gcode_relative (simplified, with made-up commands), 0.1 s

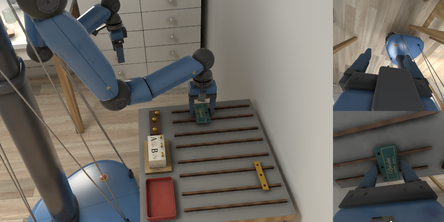R 510 -123 27, 0 0 -100, -98 22 0, 66. L 281 280 90, 0 0 -100, 0 -100 0, 94. Base. Camera 142 -1017 880, 19 73 -66, 95 -29 -5

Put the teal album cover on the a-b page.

T1 G91 G1 X0.2 Y-0.2 Z-1.2
